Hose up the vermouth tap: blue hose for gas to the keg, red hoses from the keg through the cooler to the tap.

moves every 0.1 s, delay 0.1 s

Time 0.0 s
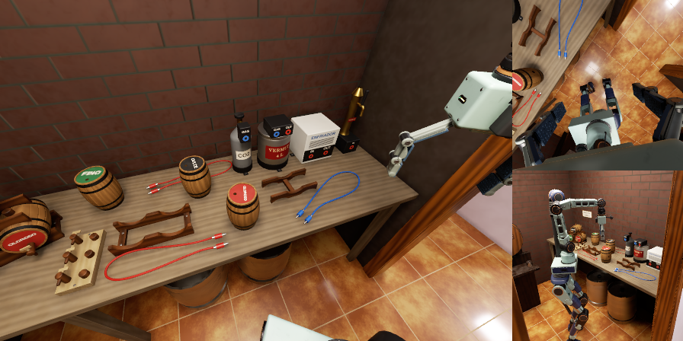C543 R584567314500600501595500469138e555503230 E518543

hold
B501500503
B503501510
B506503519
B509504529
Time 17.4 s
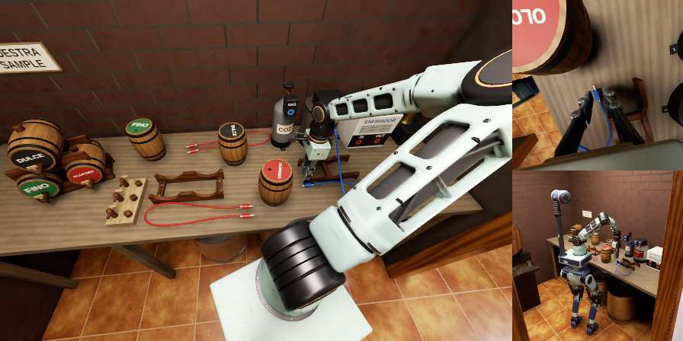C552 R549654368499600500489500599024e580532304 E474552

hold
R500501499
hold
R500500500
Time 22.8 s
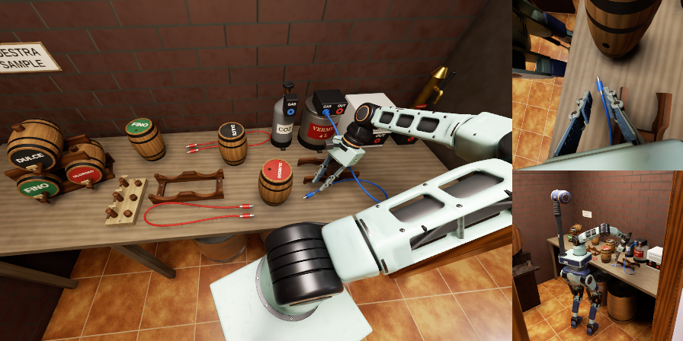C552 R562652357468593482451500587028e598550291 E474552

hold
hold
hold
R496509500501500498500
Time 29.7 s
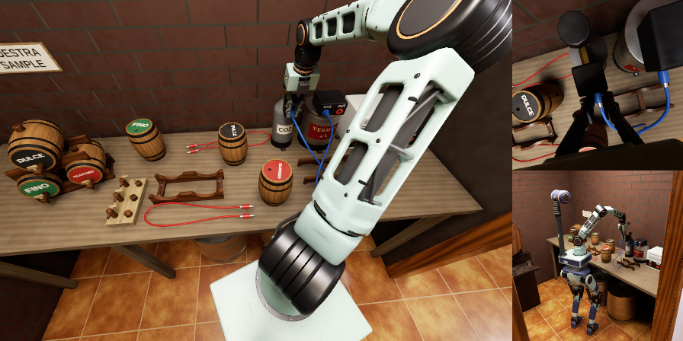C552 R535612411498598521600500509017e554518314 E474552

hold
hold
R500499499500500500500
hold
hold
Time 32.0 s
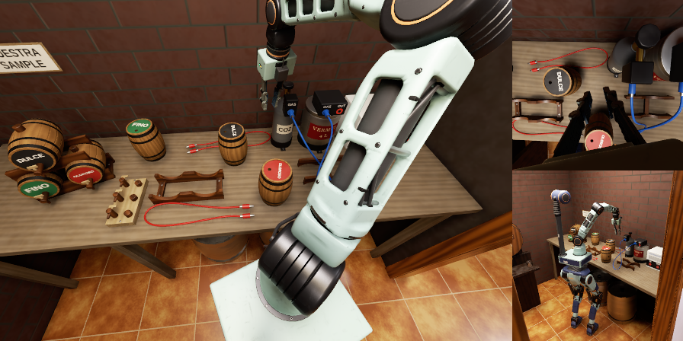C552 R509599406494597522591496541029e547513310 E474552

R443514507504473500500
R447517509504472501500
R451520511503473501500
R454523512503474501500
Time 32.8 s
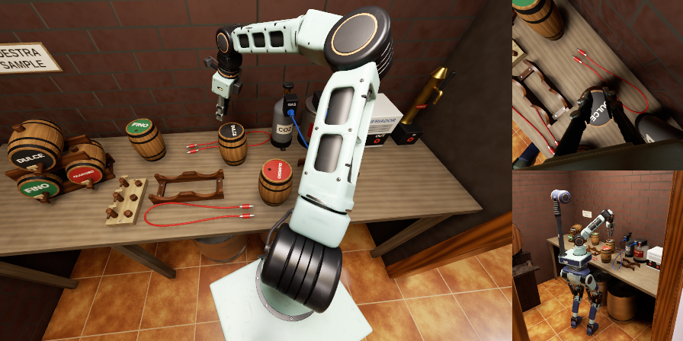C552 R464617415474595518532491594026e542533337 E474552

R458535517503474503500
R459539517503474503500
R460541517503476503500
R461543517502478503500
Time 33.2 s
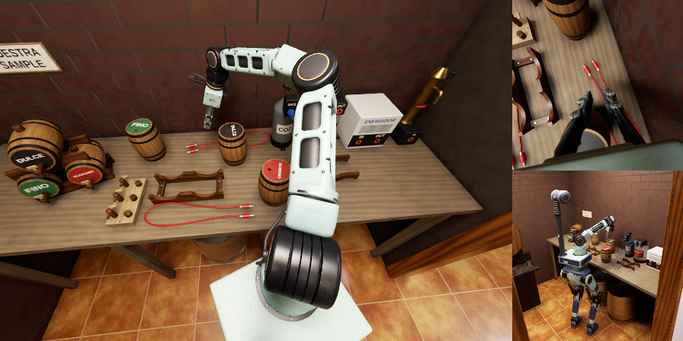C552 R446633422465593509493487599026e533552351 E474552

R466543515502482503500
R472541512502486503500
R480531508501492502500
R487522504501496501500
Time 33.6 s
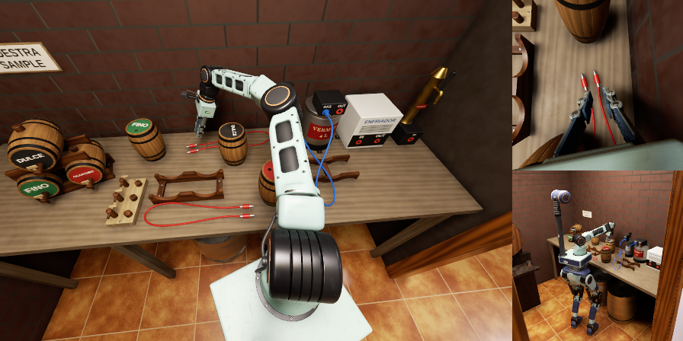C552 R432651428460592501468485594026e517574359 E474552

R494510502
R499503501501500500500
hold
hold
R494508499
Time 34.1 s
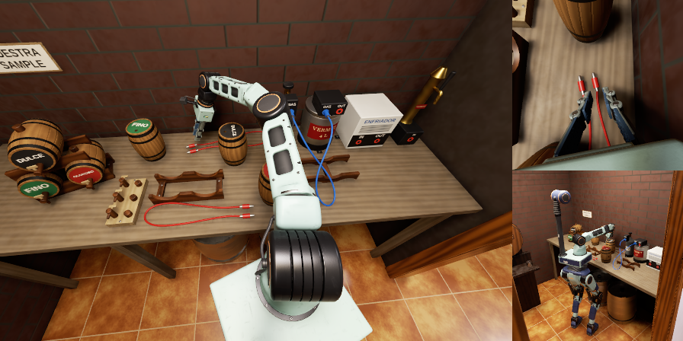C552 R429655428460592501466485593026e512579360 E474552

R488518497
R485525497500501500500e487510499
R487525499e482507499
R490520500e483501497
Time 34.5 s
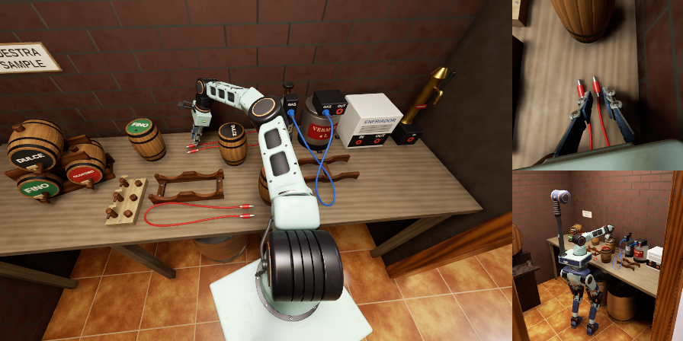C552 R425662427460592501467485593026e508582359 E474552

R493515500e487502498
R497507501e492501499
R499502500
R499503500500500500474
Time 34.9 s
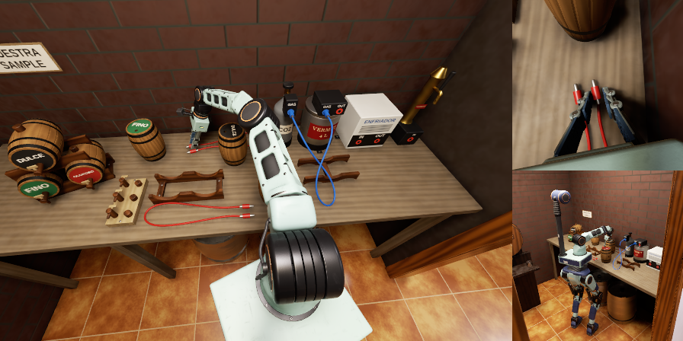C552 R422668428460592501467485593026e502583359 E474552

hold
hold
hold
hold
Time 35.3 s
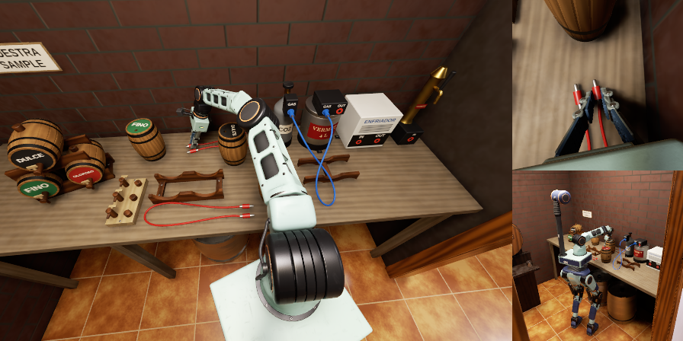C552 R422668427460592501467485593017e502583359 E474552

hold
hold
hold
R497488504500503500500
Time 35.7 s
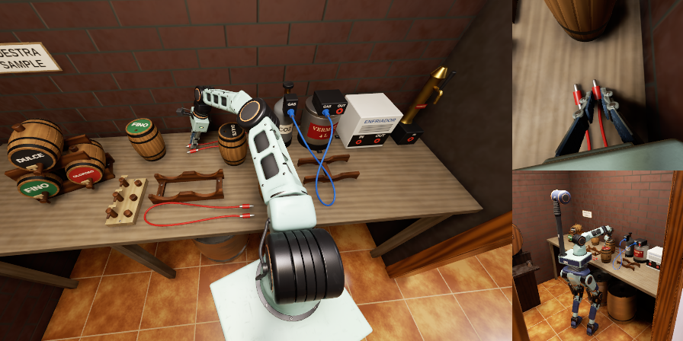C552 R422668427460592501467485593017e502583359 E474552

R495473508500508500500
R496456510500516499500
R500448510500523499500
R509445506499526500500
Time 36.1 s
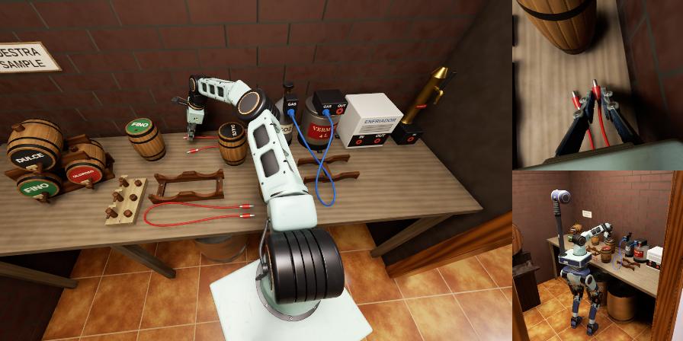C552 R420654431461592508484485598017e502576358 E474552

R517446499499526500500e525450490
R523448493499527500500e532455489
R527449489499528500500e531456485
R531453486498527500500e524454479
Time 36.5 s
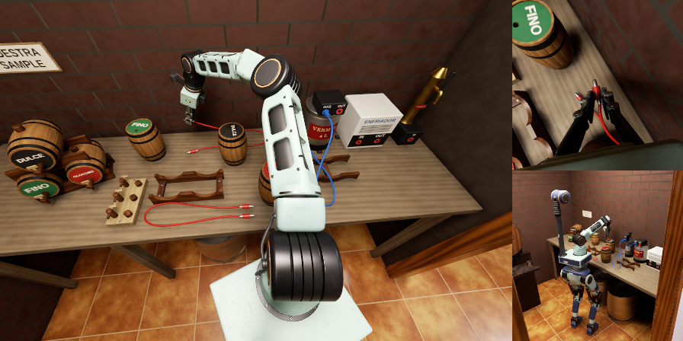C552 R428631430467591523524485596017e512555354 E474552

R534452484498527500500e522454475
R538453482498527500500e522457472
R541454481498526500500e519459468
R542456480498523500500e516461465
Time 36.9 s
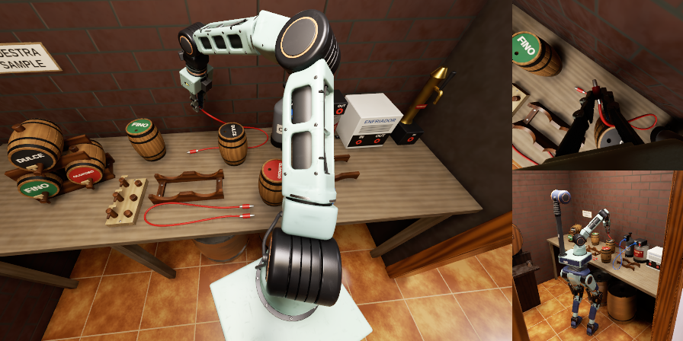C552 R444610423477592533560487579017e523535342 E474552

R543457479498521500500
R546458477498519500500
R546460477498516500500
R548461477498514500500
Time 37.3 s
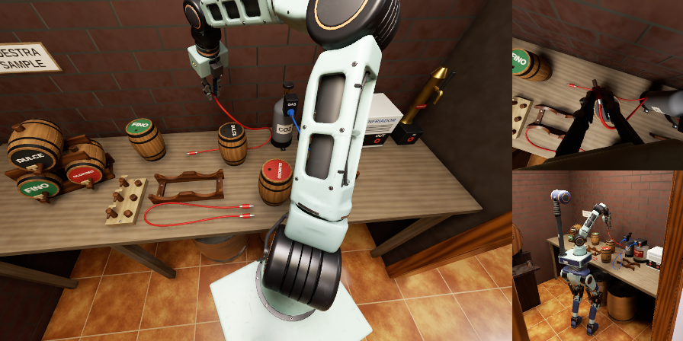C552 R463592413487592537581488557017e531518325 E474552

R548463477498511501500
R549465477498508501500
R550466476498506501500e506481453
R547470478498503501500e502485456
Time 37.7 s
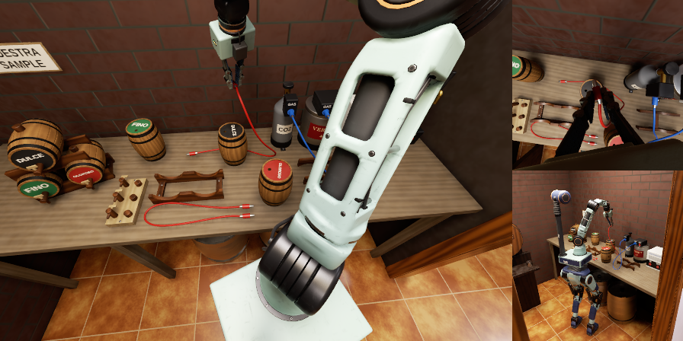C552 R485576403491592538589490545017e537507304 E474552

R544472480498501501500
R543475481
R542477481499499501500e520499475
R542478481499498501500e533505481
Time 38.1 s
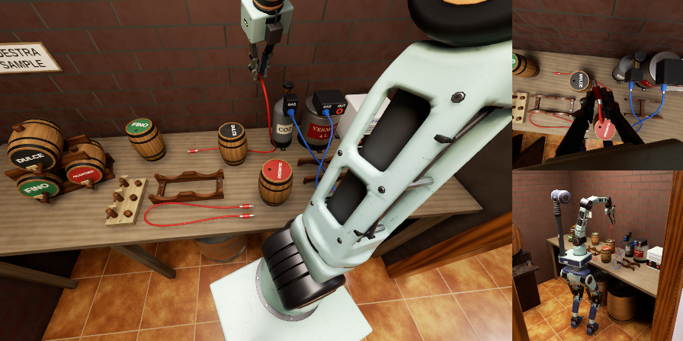C552 R504565394492592537590491542017e537502286 E474552

R550477480499497502500e536508480
R554477478499496502500e536511479
R558478477499496501500e535513480
R560481477499496501500e533514481
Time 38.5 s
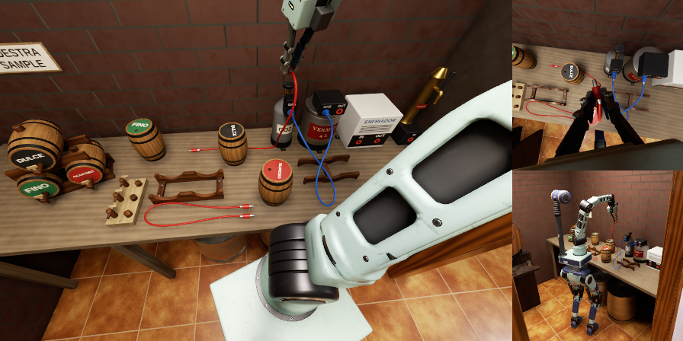C552 R526557385488593536589493546017e552505276 E474552

R561485478499497501500e530514483
R562489479499498501500e527515486
R562495482499498501500
R564502484499499501500
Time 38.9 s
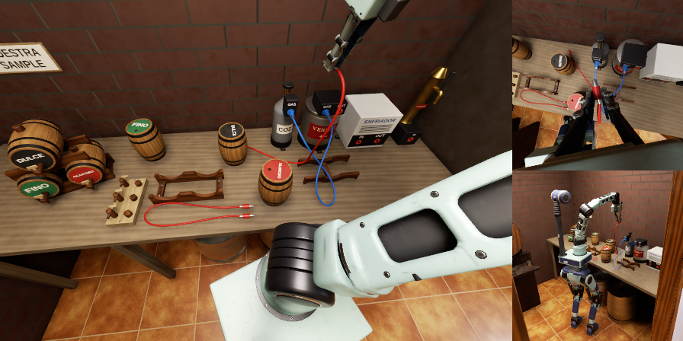C552 R552551376486593535587495549017e565511268 E474552

R563512488499501501500
R560522493499503501500
R551533501499505500500
R544542508499506500500
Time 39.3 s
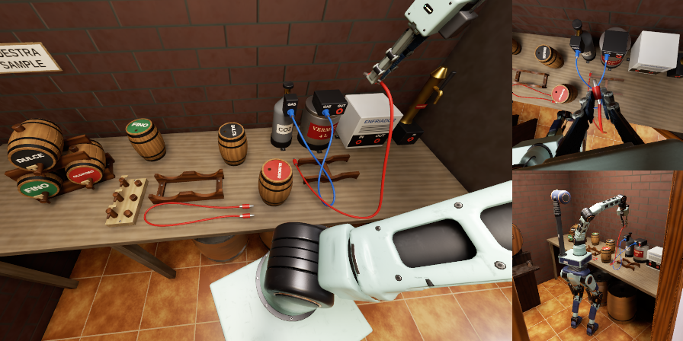C552 R579559372484593534588498547017e575518264 E474552

R533549516500508500500
R523553523500509500500e516515512
R512555529500510499500e513513518
R504555533500511500500
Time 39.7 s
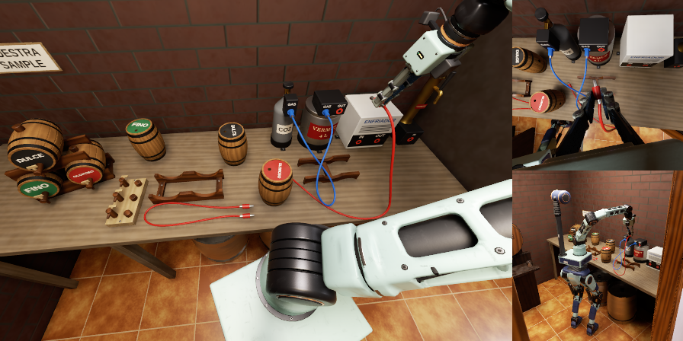C552 R592581379487593534593499536017e583525268 E474552

R496553536500513500500
R491550538500513500500
R488543538501512500500
R487536536501510500500
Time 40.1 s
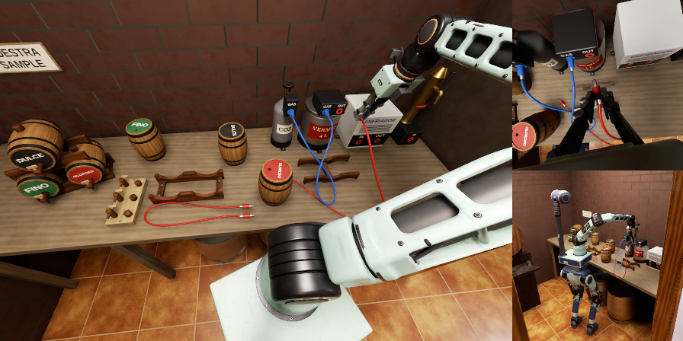C552 R591604394493594535598500519017e586529281 E474552

R488525529501507500500
R490517522501504500500
R494507511501502500500
R497501503
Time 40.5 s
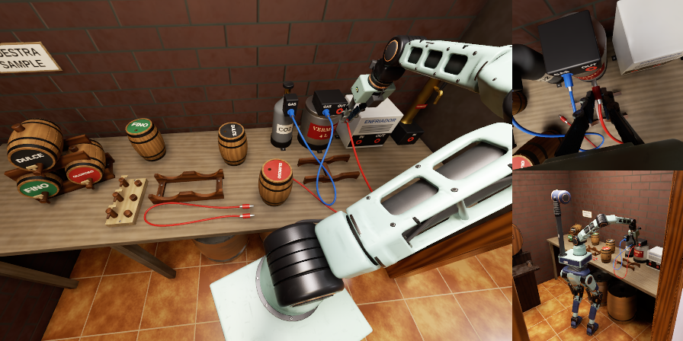C552 R587614405496593536599500510017e586532293 E474552

hold
hold
R500501505
R500501510500501500500
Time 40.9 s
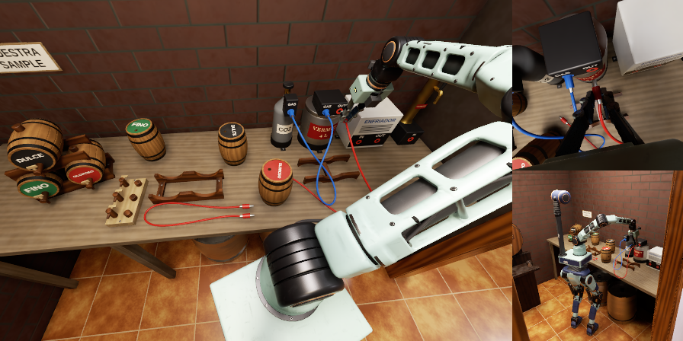C552 R586614406496593536599500510017e585532293 E474552

R500501513
R499501513
R499501511
R499500510
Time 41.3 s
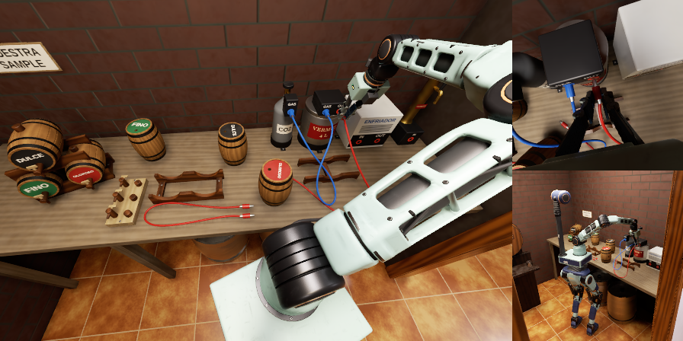C552 R586614411496593536600500509017e585534298 E474552

R499499509
R499500512
R499500510
R499500507501500500510
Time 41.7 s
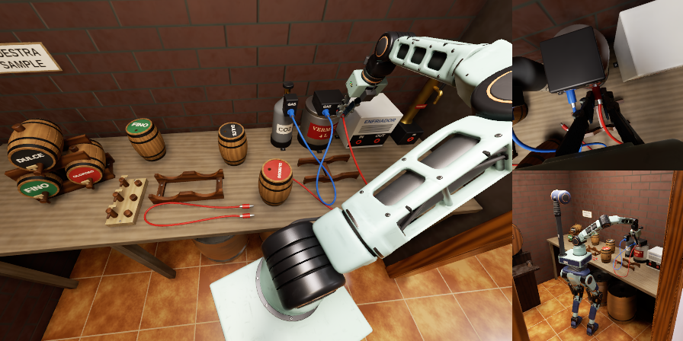C552 R586614414496593535600500509017e585536302 E474552

R499501506502500500507
R500502500
R502502486500500500500
R502504478
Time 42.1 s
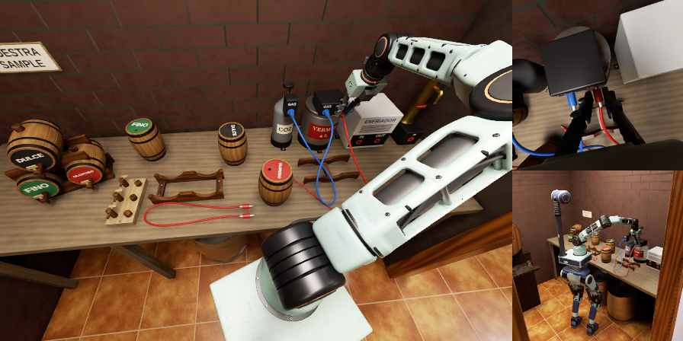C552 R586614415496593536600500509024e585536302 E474552

R501503484
R501501494
hold
hold
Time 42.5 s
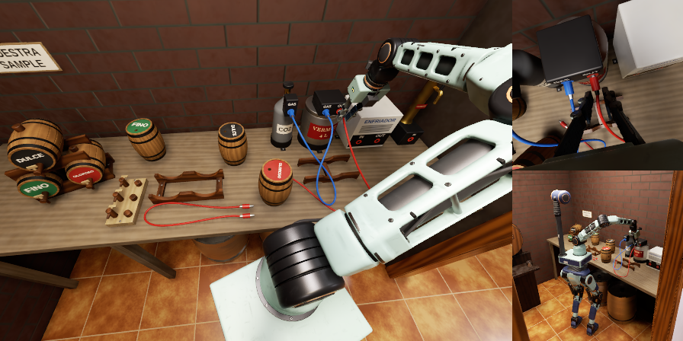C552 R586615409496593536600500509024e586534297 E474552

hold
R499500500500500500476
hold
R500500500
hold
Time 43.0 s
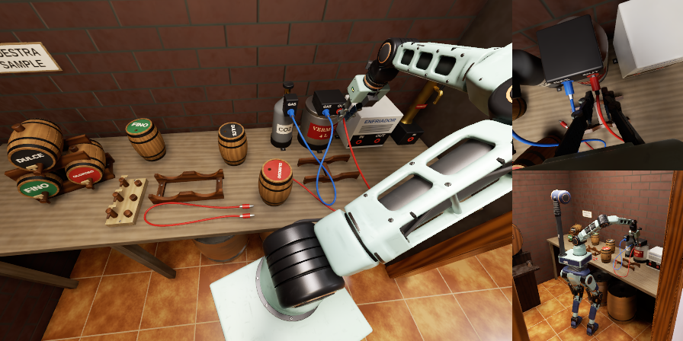C552 R586615409496593536600500509018e586534297 E474552

hold
hold
R500500501
R499499505501500500500
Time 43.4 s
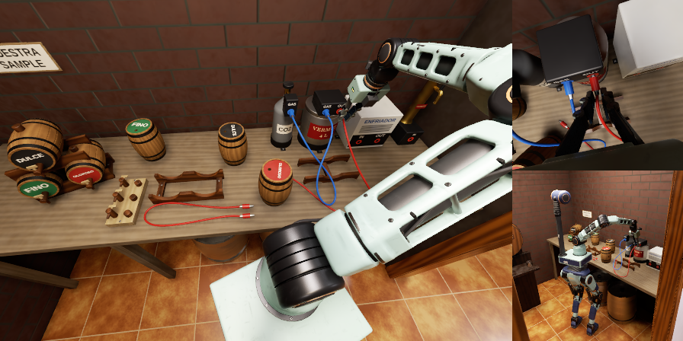C552 R586616409496593536600500510017e586534297 E474552

R498499509502500500500
R496498514504500500500
R495497517505500500500
R494496520505500500500
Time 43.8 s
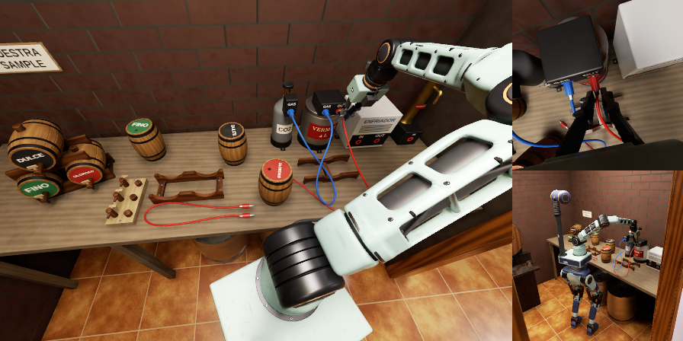C552 R586616411496593537600500509017e586535298 E474552

R493496521506500501500
R493496522
R493497520
R496498512503499500500
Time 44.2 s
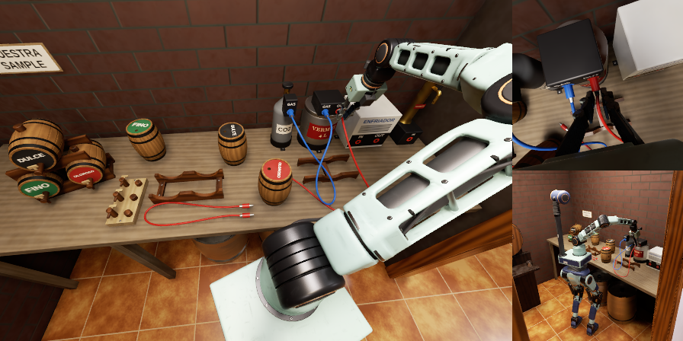C552 R585615412497593538600500508017e585535300 E474552

R499499503500499500500
R500500499499499500500
R500500495498499500500
R500501495
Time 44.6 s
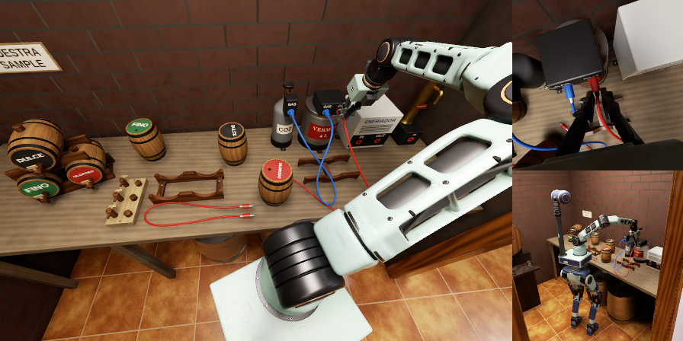C552 R586615411497593537600500508017e585535298 E474552

hold
hold
R500499499500500500500
hold
hold
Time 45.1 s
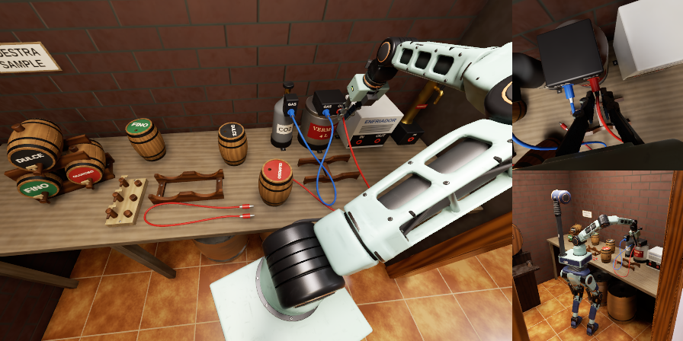C552 R586615411497593537600500509017e586535298 E474552

hold
R500500500
hold
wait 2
R500500499500500500512
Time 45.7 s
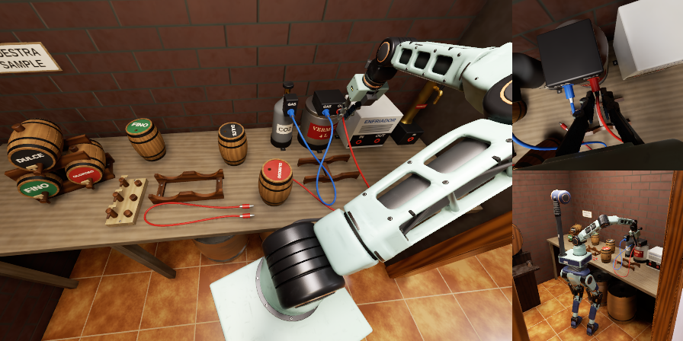C552 R586615411496593537600500509017e586535298 E474552

hold
hold
hold
R500497499
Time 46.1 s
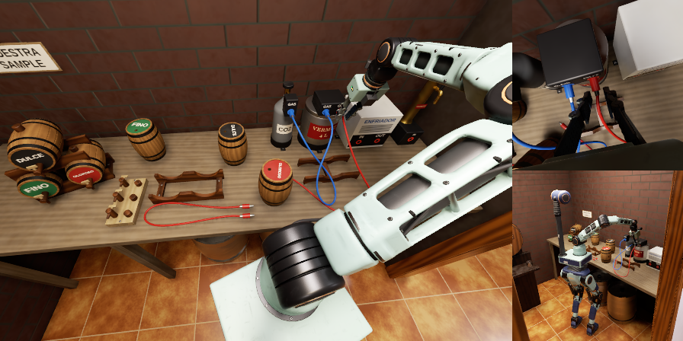C552 R586615411496593537600500509029e586535298 E474552

R501486492499499500500
R499476483498498500500
R486474473499494500500
R473480465500488500500
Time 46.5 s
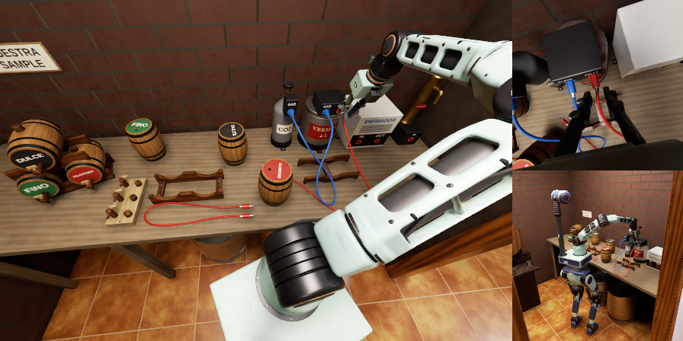C552 R586610407496593536599500510029e585532295 E474552

R464493461501484500500
R461506461500481500500
R460516462500479501500
R462522465500479501500
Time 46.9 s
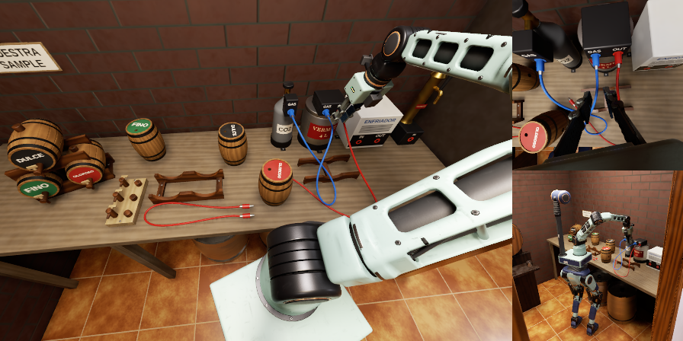C552 R572606391489593535595499532029e583526280 E474552

R463530467500479501500
R464534471499480501500
R470535477499484501500
R475534482500488501500
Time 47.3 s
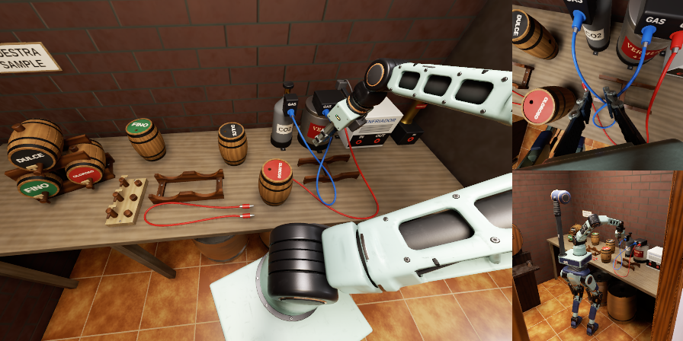C552 R556618377479593530581499559029e588530272 E474552

R483528490500492501500
R490520496
R495510499
hold
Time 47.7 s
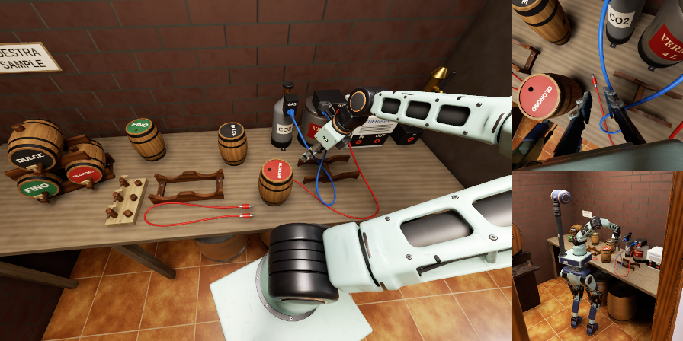C552 R548631372475593527573500568029e590534274 E474552

hold
hold
R498511501499500501500e505507505
R495522501e507511512
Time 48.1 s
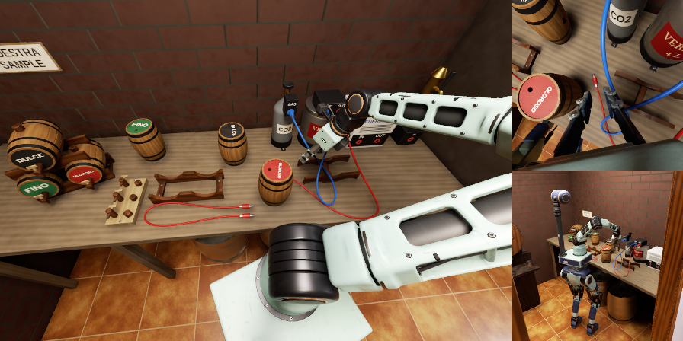C552 R547631372475593527573500568029e590534274 E474552

R493529503499500502500e507512517
R492531504498500502500
R492532505498500502500
R491530506
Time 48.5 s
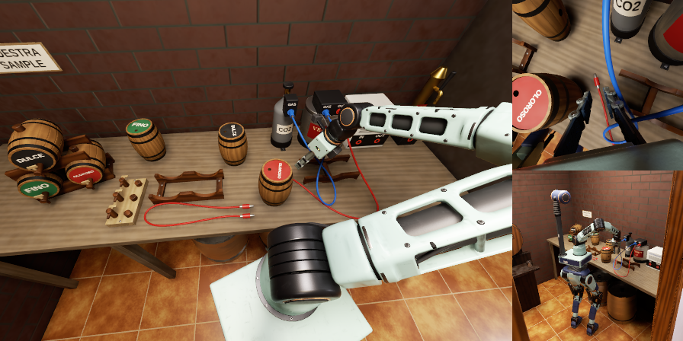C552 R544643373472593525573504568029e594539282 E474552

R493524505
R494517504500500500500
R497509502
hold
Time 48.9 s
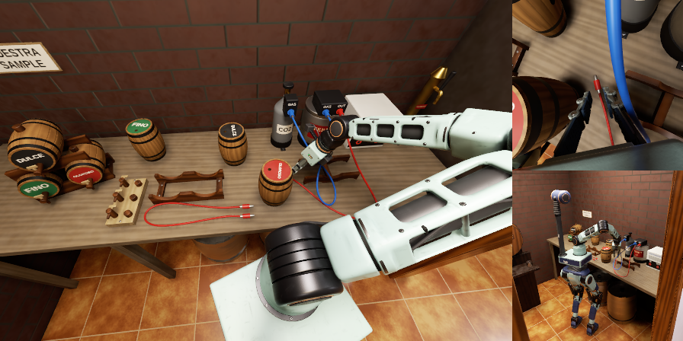C552 R541654375470593524573506569029e595544290 E474552

hold
hold
hold
R497510502
R494521505
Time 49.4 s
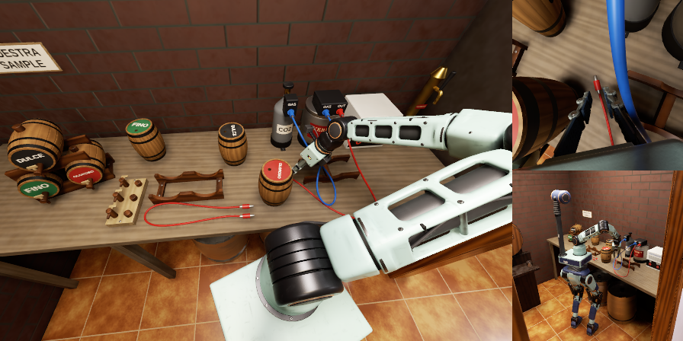C552 R541655375471593524573505568029e594544290 E474552

R493526507
R493525506500501500500
R494520504
R495515503
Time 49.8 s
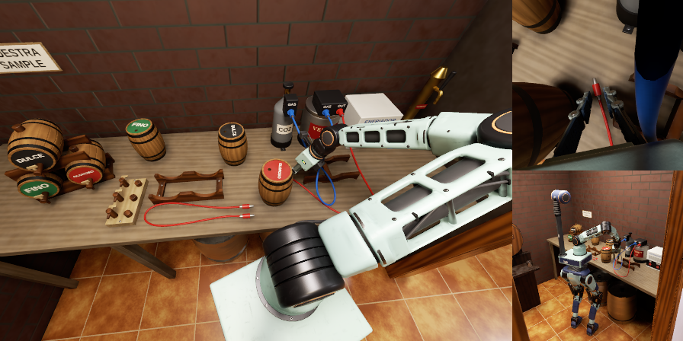C552 R538665378470593524573506568029e594548299 E474552

R498508502
hold
hold
R500501500500500500472
